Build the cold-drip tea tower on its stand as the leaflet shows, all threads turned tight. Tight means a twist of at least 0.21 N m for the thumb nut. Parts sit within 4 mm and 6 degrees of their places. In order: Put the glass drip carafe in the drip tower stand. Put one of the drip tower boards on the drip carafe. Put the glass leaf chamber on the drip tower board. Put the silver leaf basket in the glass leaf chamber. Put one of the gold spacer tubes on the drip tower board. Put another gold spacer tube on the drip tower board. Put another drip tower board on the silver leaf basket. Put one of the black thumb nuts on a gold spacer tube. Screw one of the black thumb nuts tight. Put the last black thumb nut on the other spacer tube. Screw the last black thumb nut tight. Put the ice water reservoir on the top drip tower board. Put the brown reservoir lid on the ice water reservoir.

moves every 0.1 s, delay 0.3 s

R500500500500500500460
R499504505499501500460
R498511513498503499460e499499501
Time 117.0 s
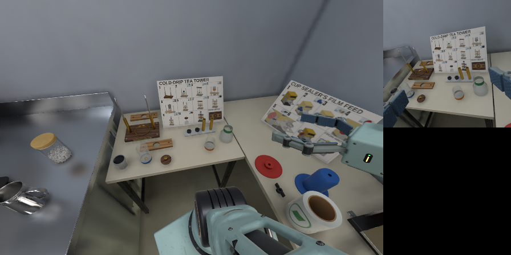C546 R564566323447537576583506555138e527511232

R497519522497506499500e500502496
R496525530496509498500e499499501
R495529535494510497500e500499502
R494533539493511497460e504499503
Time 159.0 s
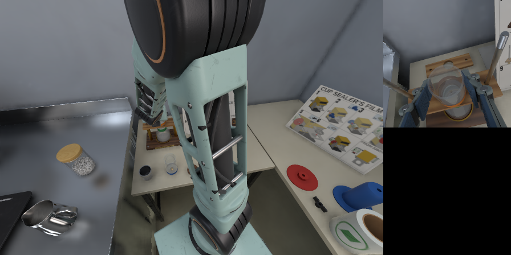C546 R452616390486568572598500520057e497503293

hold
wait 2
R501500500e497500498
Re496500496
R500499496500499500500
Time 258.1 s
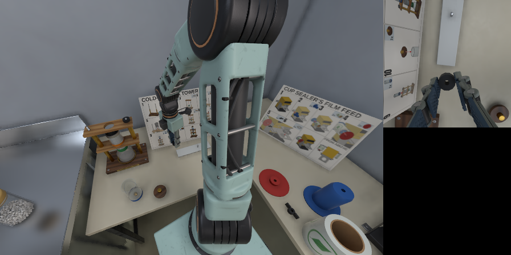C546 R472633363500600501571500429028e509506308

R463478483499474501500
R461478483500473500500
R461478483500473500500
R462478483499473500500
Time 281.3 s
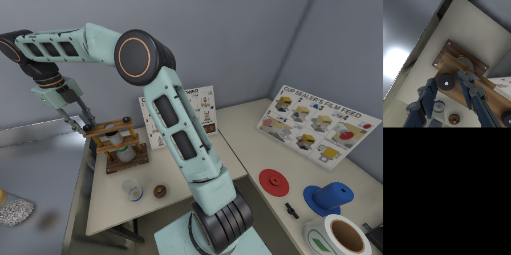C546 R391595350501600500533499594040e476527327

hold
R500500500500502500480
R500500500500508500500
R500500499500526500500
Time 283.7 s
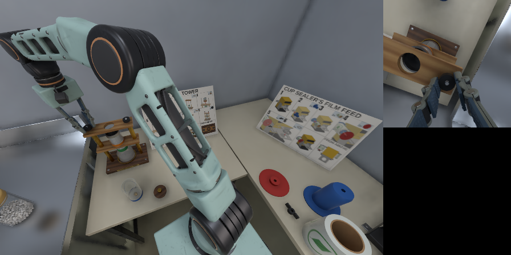C546 R390595350499600500439499421028e471520314

R502500500500555499500
R502500500500556499500
R502500500500555499500
R501500500500555499500
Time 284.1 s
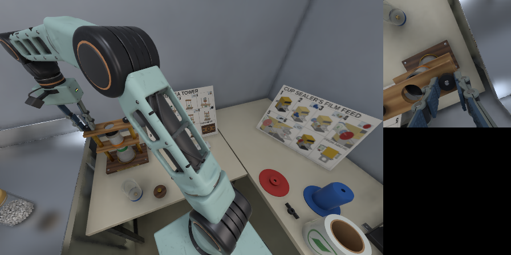C546 R390595351499600500400499492028e469519310

R501500500500554499500
R501500500500555499500
R501500501500555499500
R501500501500555499500
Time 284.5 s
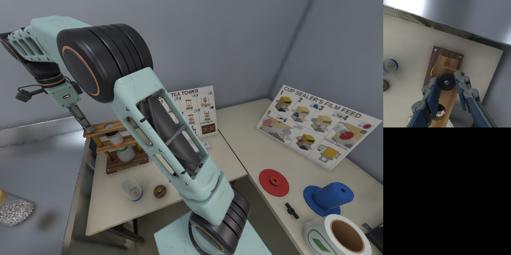C546 R390595351499600500428499569028e467519306

R501500501500552499500
R501500501500539499500
R501500501500525499500
R501500502499518499500
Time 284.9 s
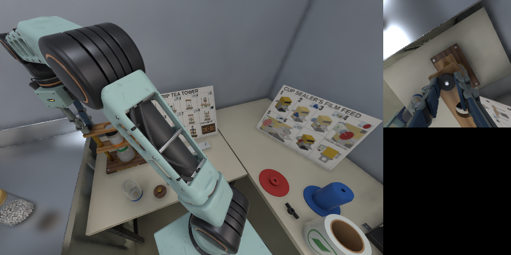C546 R391595350499600500502500600028e465518302

R502501502499516499500e485506486
R502501502500516499500e476509473
R502501502500516499500e472514469
R502500502501514499500e473516473
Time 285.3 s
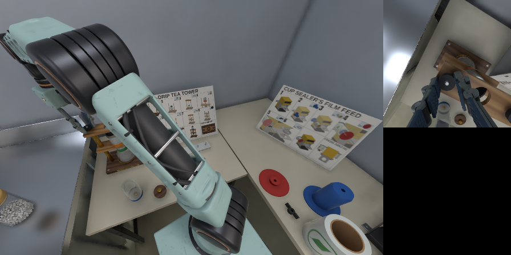C546 R391595350500600500546500589028e463519301

R501500502501508499500
hold
hold
R500500500500500500500
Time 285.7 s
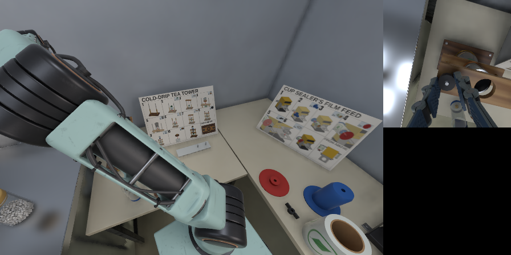C546 R391595350499600499565501576028e453524289

hold
hold
hold
R501500502501497500513
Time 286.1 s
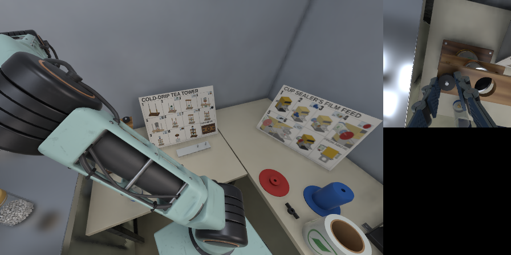C546 R390595350499600499567501574028e452524288

R501500502501491499500
R501499501500473499500
R500500500500455500500
R500500500500447501500
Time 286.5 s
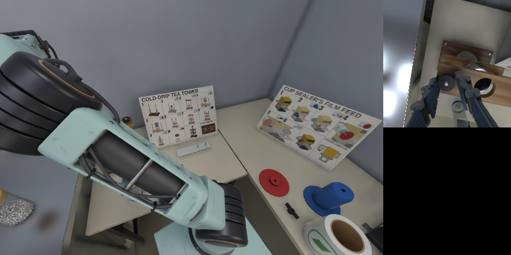C546 R391595350500600500565500576036e452524288

R500500500500446500500
R500500500500445500500
R500500500499444500500
R501500500499444500500
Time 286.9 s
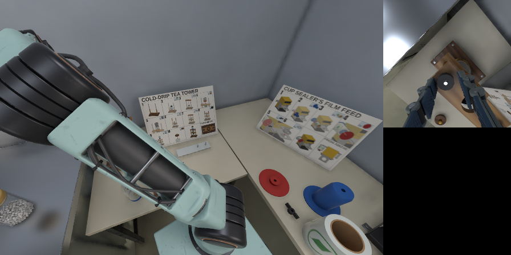C546 R391595351500600500504500600041e454523290

R500500500500445500500
R500499499500446500500
R500500499499445500500
R500501501499445500500e504499506
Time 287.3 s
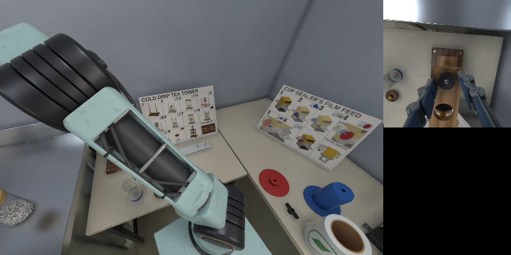C546 R391595351500600500428500570041e458521294

R499500501499445501500
R499500499500445500500
R500500500500445500500
R500500500499445500500
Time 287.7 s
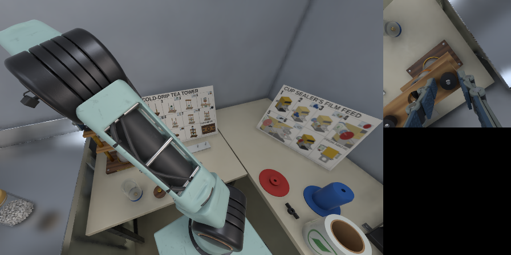C546 R391595351500600500400500494041e460520297

R501499500499446500500
R500500500500445500500
R500500500500444500500
R500500500499445500500
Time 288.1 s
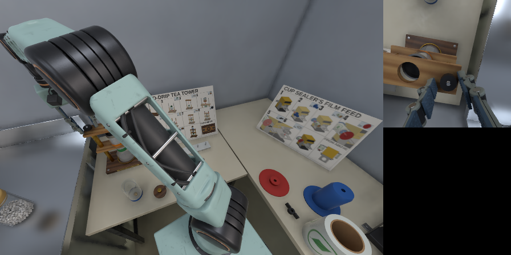C546 R391595351500600500438500422041e463519300

R500500500499445500500
R500500500500446500500
R500500500500446500500e503500504
R500500500499445500500
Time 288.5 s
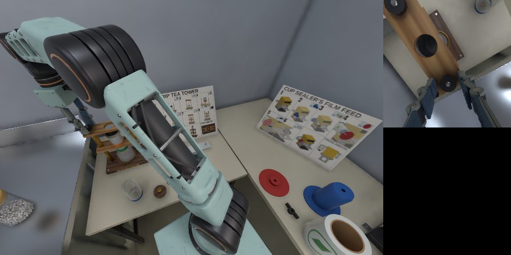C546 R391595351500600500517500401041e465519304

R500501499499445500500
R500501500500445500500
R500500500500446500500
R500500500499445500500
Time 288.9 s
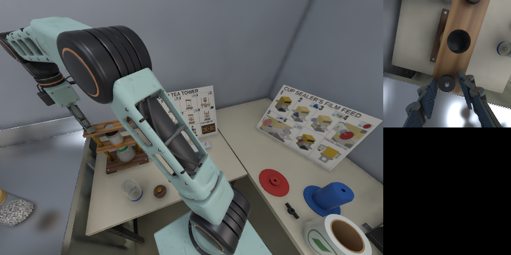C546 R391595351501600500584499446041e467519307

R500500500499445500500
R500499500500445501500
R500499500500447501500
R500500500500461500500
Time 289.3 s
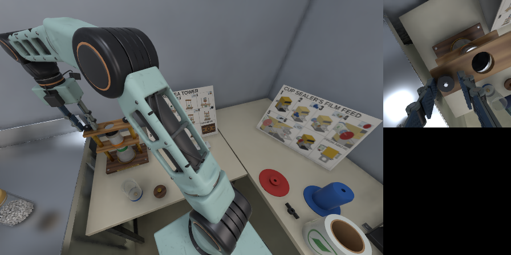C546 R391595351501600500597499526041e469520310

R499501500500475499500
R499501500500482500500e503504510
R500501499499483500500e510509523
R501501499499483500500e513516535
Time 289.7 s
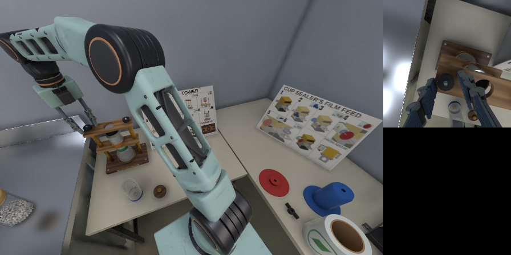C546 R391595351500600500559499581041e471520314

R500500500500484500500e513523541
R499499501500488500500e509521533
R499498501500494501500
hold
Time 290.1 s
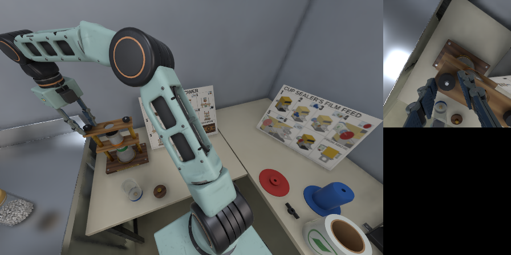C546 R391595350501600500536500593041e474524323

hold
hold
R500500499500502500479
R500500499500508500500
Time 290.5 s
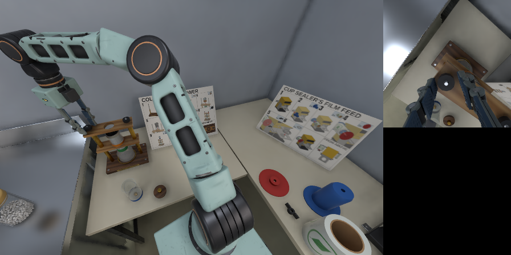C546 R391595351500600500528500596041e477529331

R500500500500526500500
R500500500500545500500e497497494
R500500501500553500500
R500500501501555500500
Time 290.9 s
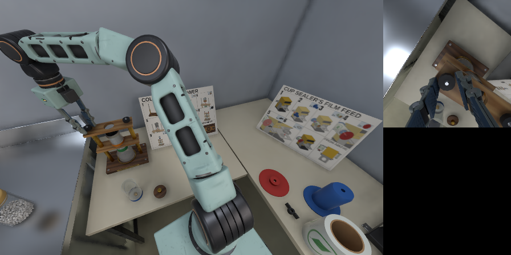C546 R391595350500600500539500592029e477529331

R500500501501555500500
R501500501501555500500
R501500501501556500500
R501500501501556500500
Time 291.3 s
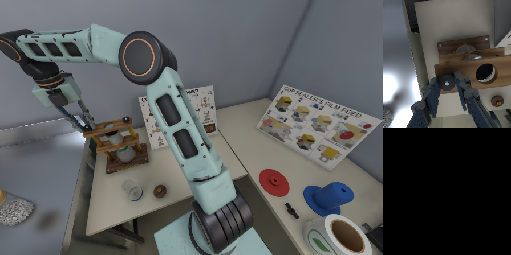C546 R391595350500600500593500537028e476526327

R501500501501555500500
R501500501501555500500
R502500501501556500500
R502500501501555500500
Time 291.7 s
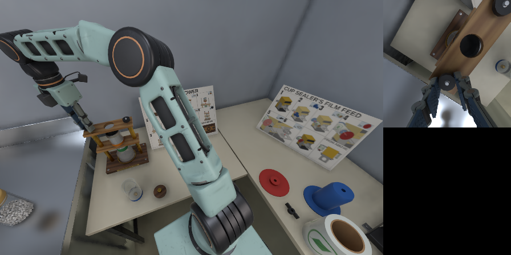C546 R390595350500600500590500456028e474524322

R502500501501556499500e497497493
R502500501501555499500
R502500501501555499500
R502500501501556499500
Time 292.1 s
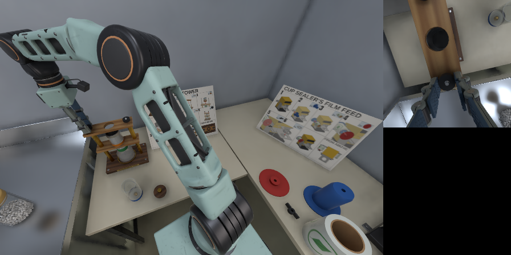C546 R390595350500600500528500404028e473522318

R502500500501555499500
R502500500501555499500
R502500500501555499500
R502500500501555499500
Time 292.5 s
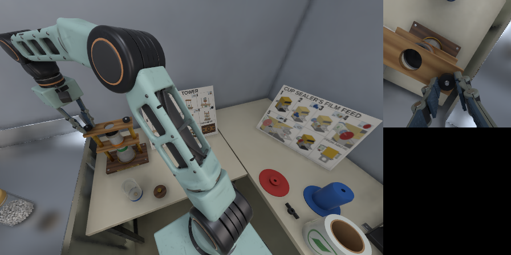C546 R390595350500600500447499415028e471521315

R502500500501555499500
R502500500501555499500
R502500500500555499500
R502500500500555499500
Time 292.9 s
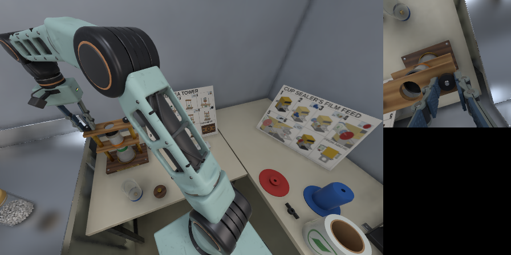C546 R390595351499600500402499483028e469520311

R501500500500555499500
R501500500500556499500
R501500500500555499500
R501500501500554499500e496501496
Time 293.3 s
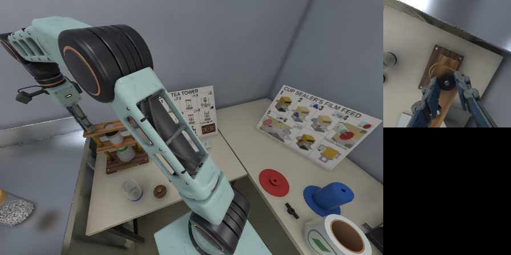C546 R390595350499600500421500561028e467519307

R500500500500493500500
hold
hold
hold
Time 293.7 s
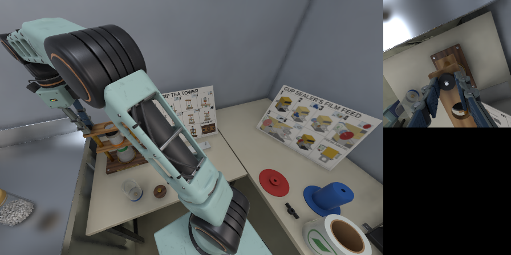C546 R391595350500600499479501598029e465519304

hold
R500499500500502500500
R500499500500505500500
R500499500500511500500
R500499500500517500500
R500499500500519500500
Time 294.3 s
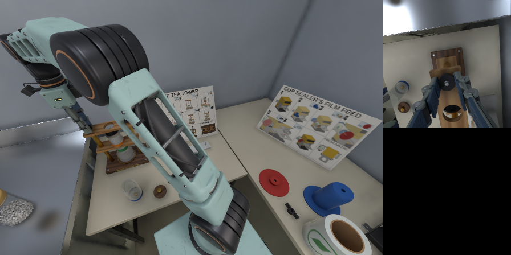C546 R391596350500600500456500590028e466519305

R500499500500520500500
R500499500500520500500
R499499500500518500500
R500499501500512500500
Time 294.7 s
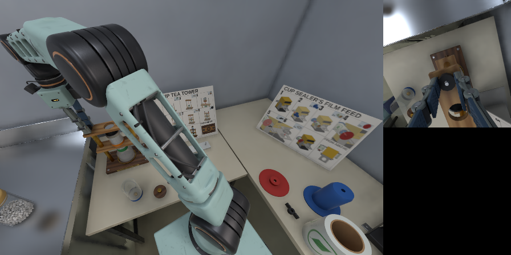C546 R391596350500600500474500596028e466519304

R500499501
hold
hold
R500499501500508500500
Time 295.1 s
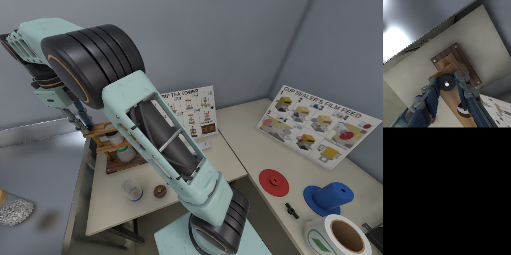C546 R390596350500600500497500600029e465519303

R500499501500514500500
R500499500500510500500
hold
hold
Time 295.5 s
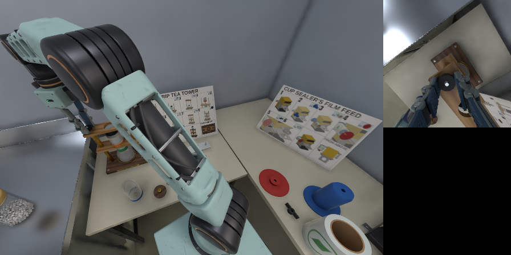C546 R391596350500600499502501600029e465519303

R500499501501508500500
R500499501501514500500
R500499501500510500500
hold
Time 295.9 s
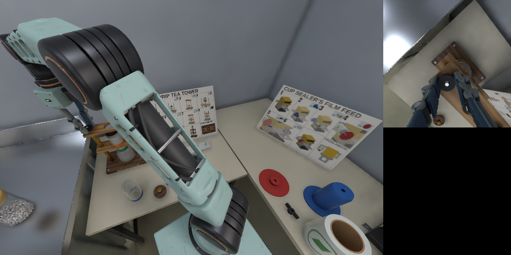C546 R390596350500600499511501599028e465519303

hold
R500500500500500500500
R500500500500500500490
hold
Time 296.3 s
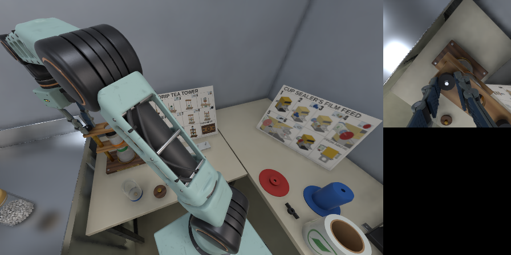C546 R391596350500600500523500597028e464519302

hold
R500500500500500500521
hold
hold
hold
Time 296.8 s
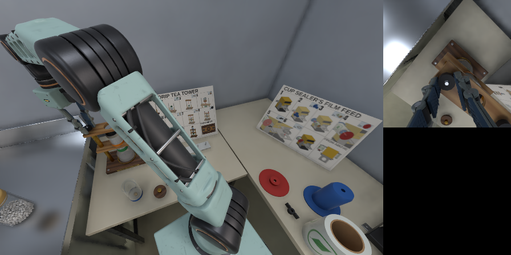C546 R391596350500600500523500597028e464519302

hold
hold
R500500500
R500494500500501501500
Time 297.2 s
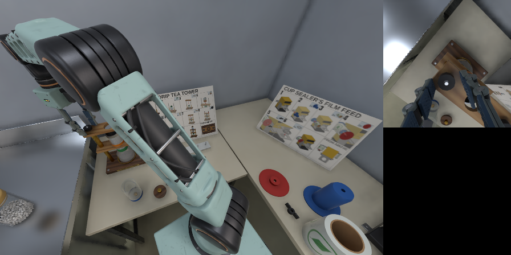C546 R391596350500600500523500597049e464519302

R499487501
R499479501500501500500
R499476501
R500478500
R500483500
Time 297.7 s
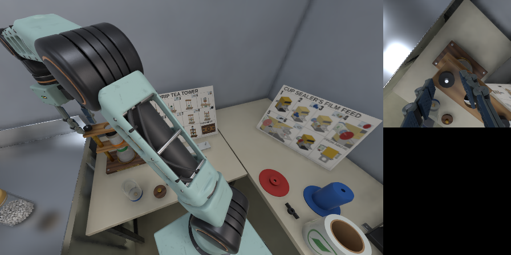C546 R391592350499600500524500597049e465519302

R500491500
R500497500
hold
hold
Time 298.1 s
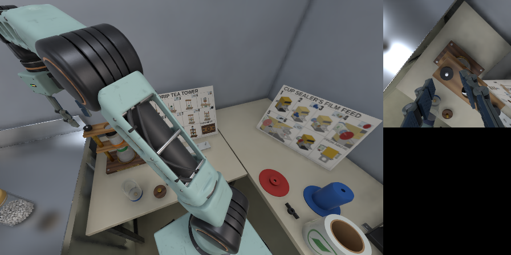C546 R390583350499600500524500597049e464519302

hold
B493501500
B480502500
B464504500
B453506500
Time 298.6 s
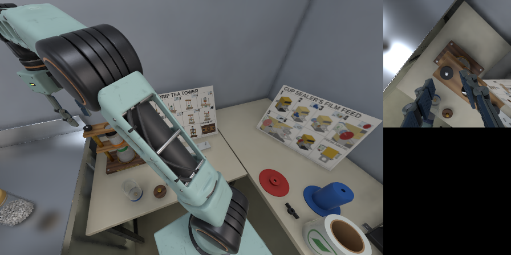C546 R391583350500600500524501597049e464519302

B448506500
B451506500
B459505500
B472503500
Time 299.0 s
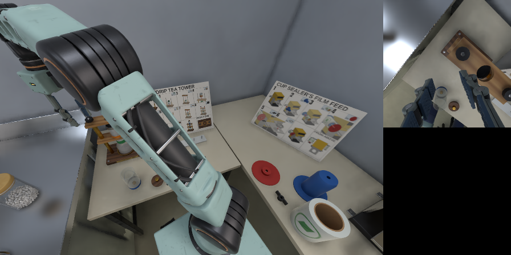C546 R390583350500600499524501597049e463519305

hold
hold
hold
hold
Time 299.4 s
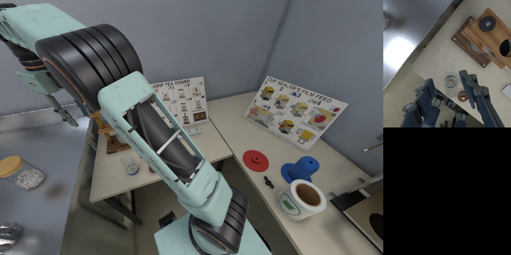C546 R390582350499600500524500597049e464519303

hold
hold
R506506499500499503537
R512513497501497507500
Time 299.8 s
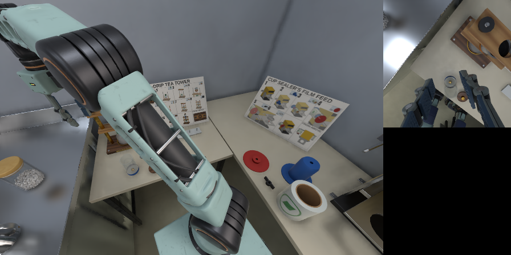C546 R390583350499600500524500597049e464519302

R520520494501496512500
R524526493501495515500
R528529492501494516500
R528529492501494517500
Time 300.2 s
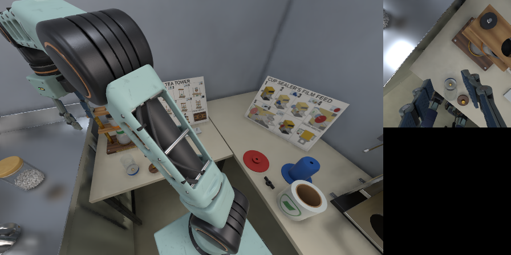C546 R394587350492600500521501598061e469515300

R528530491501494517500
R528530492501494516500
R528530492501494516500
R529530491501493516500
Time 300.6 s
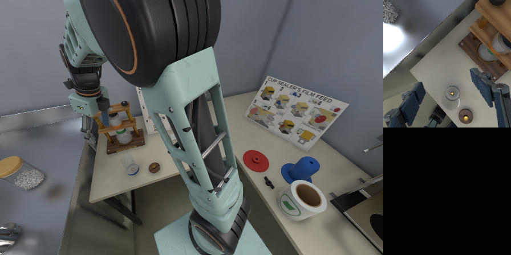C546 R405599346468595500512504599086e489505293

R528528492502494516500
R526528492502494516500
R525528493501494515500
R523526493501494515500
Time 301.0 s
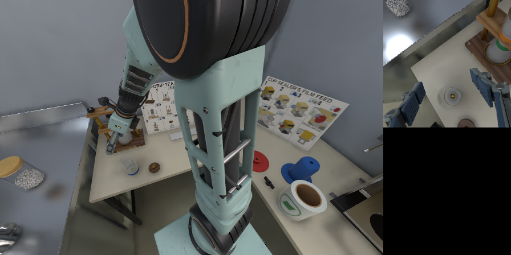C546 R418613343445584497501504600086e500501290

R519521495501495512500
R514514497501497509500
R507508498501498505500
hold
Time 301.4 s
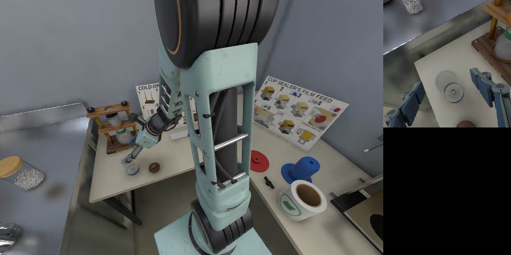C546 R429625340428569494493502600086e501503298

hold
hold
R496507499
R491515499
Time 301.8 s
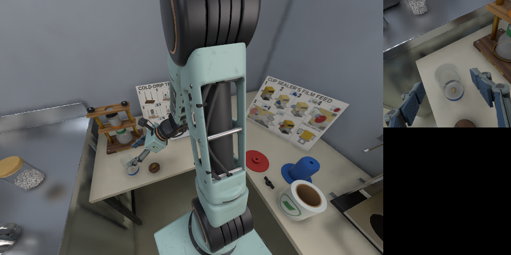C546 R432627340424564493491500600086e501505305

R488519499
R488519498
R489518499
R489517499
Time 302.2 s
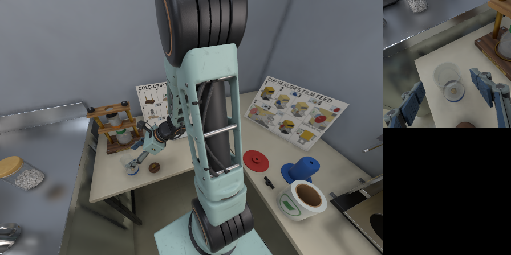C546 R429632339424565493490500600086e499507308

R490515499
R491513499
R495508500
hold
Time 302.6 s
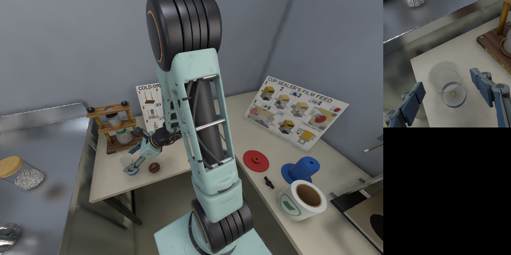C546 R424640339424565492490500600086e493512315

hold
hold
hold
hold
R500500500500500500460
